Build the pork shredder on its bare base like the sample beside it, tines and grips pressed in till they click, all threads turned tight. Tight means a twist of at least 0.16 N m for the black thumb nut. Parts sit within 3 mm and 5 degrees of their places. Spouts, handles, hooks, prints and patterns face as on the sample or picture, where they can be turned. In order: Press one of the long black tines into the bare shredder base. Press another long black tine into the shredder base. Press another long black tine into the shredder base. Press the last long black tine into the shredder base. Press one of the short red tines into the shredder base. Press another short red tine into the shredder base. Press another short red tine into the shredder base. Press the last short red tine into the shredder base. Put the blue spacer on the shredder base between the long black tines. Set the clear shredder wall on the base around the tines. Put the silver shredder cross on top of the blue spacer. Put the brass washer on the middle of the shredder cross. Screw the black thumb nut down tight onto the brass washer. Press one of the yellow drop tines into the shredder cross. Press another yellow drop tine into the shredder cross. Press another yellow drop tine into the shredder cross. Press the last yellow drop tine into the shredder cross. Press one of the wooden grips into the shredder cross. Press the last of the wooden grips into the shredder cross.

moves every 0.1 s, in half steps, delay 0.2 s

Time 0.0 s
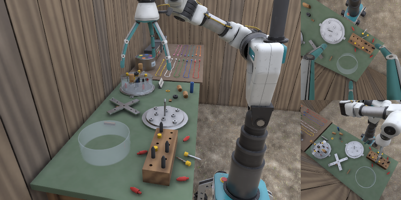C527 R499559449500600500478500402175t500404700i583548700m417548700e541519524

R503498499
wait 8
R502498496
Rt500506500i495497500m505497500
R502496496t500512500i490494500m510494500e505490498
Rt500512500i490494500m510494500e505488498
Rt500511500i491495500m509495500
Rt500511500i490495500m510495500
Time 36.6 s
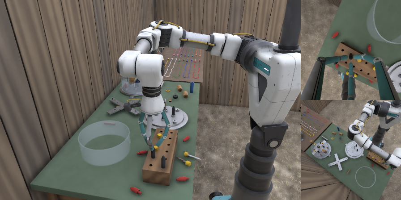C527 R501625411500600500523500597023t500482699i515509700m485509699e512543499

R501516498
hold
hold
Rt500502501i497498500m502499501
Rt500504501i495497500m504498501
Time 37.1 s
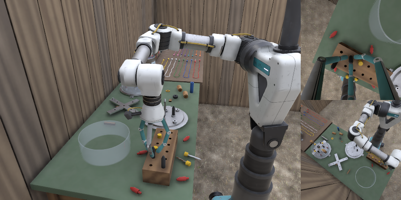C527 R501632411500600500523500597023t500482699i515509700m485509699e511546498

Rt500505500i495497500m504498500
Rt500506500i495497500m505497500
Rt500506500i495497500m505497500
Rt500502499i497499499m503498499
Rt500506497i491495496m509495496
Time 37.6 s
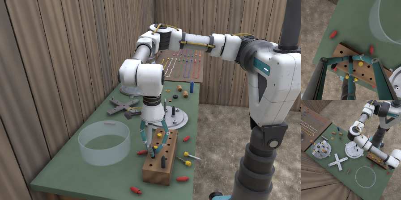C527 R501631411500600500523500597012t500488701i510506701m489507701e511546498

Rt500511495i484491493m515491493
Rt500514494i482489491m519489491
Rt500513495i482490492
hold
Rm518490492
hold
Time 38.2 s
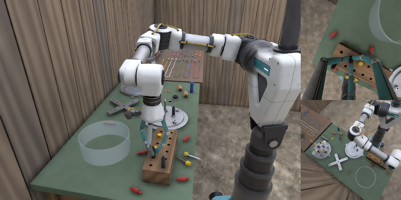C527 R501632411500600500523500597009t500489699i509505699m490506700e511546498

hold
R504484497
R503468499
R503450508
R502444523
R504456553
R507474580
R507490605
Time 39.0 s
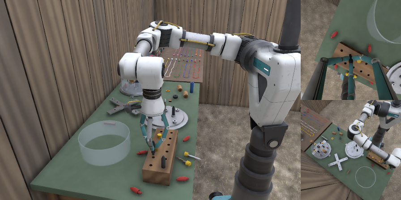C527 R501624413500600500523500597009t500489699i509505699m490506700e513542503

R508496616
R508500621e536506618
R509500623e544506620
R509500623e550508616
R509502623e557512615
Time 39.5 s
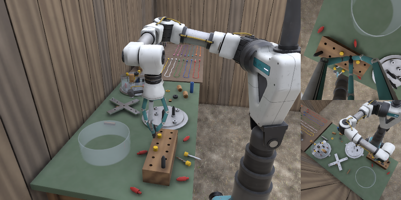C527 R503622437499600500523501597009t500489699i509505699m490506700e519542527

R508500621e562512608
R508500621
R508500621t500512496i481491492m518489492
R509502623
R509502623e587516593
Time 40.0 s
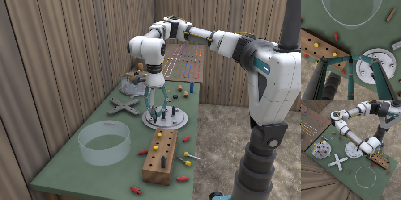C527 R504622462499600500523501597009t500489699i509505699m490506700e530544547

R509500623
R508500621
R507500613
R507510598
R505520575
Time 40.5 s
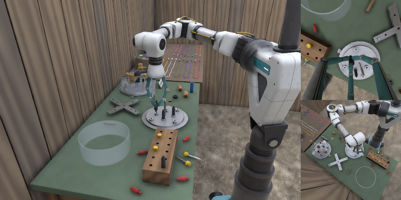C527 R506623492500600500523501597009t500489699i509505699m489506700e553549570

R503530546
R501532521
R502524505
hold
hold
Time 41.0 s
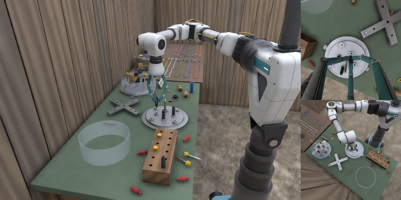C527 R506628505500600500523500597009t500489699i509505699m489506700e561552575

hold
R502506496
R501516498
R503526499t500511496m519490491
R502526501e504502502
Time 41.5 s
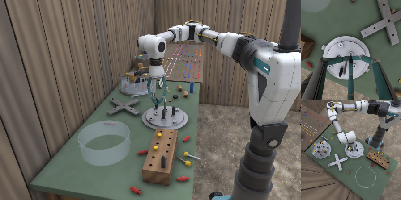C527 R506630506500600500523500597009t500489699i509505699m489506700e561553575

R503522499e504500502
R501514498e504500502
R502512496e505510504
R501510498e506508505
R503508499
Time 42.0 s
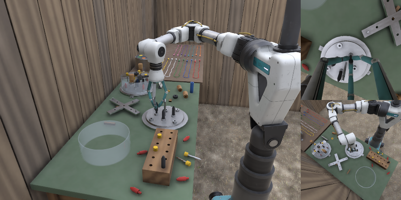C527 R506636506500600500523500597009t500489699i509505699m489506699e561553575

R503506499
R504504497
hold
hold
hold
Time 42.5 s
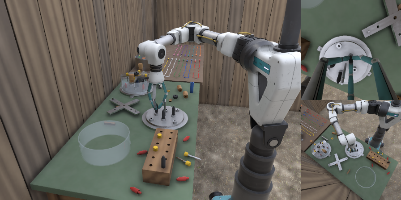C527 R506638506500600500523500597009t500489699i509505699m489506699e561554575

R501502498t500514495i478490490m523488489
R501508498t500521492i470485484m531484484
R503510499i469484484m532483483
R503510499t500521492m533483483
R503512499m532483483
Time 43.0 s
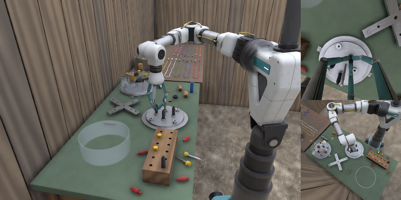C527 R506639506500600500523500597009t500490698i508505699m490506699e561555575

R503516499
R503520499
R503522499
R503522499t500523491i470483485m530482486
hold
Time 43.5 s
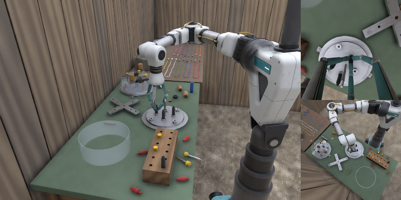C527 R506640506499600500523500597008t500490698i508505699m490506698e561555575

hold
R503508499
R503500499t500517494i477487490m523486490
R503498499t500506498i492495497m508495497
Rt500499500i501500500m500501500
Rt500499500i501501500m499501500
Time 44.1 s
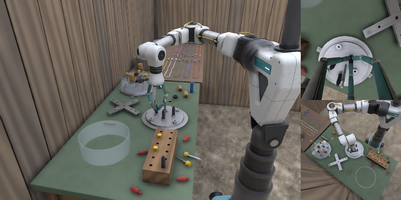C527 R506639505500600500523500597009t500490698i509505699m489507699e560555575

Rt500499500i501501500m499501500
Rt500498500i501501500m499501500
Rt500497500i502501500m498501500
hold
Rt500498500i503502500
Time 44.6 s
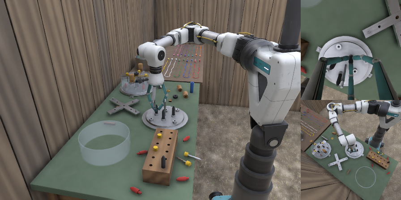C527 R506640506500600500523500597017t500486698i512507699m486509699e560555575

Rt500498500i503502500m499500500
Rt500497501
Ri502501500m499500500
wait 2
R502480496
R502462496
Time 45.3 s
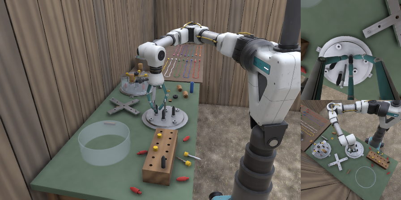C527 R506640506500600500523500597023t500482699i516509699m485509699e560555575

R503430495
R502412490
R504406469
R505420443
R505446409
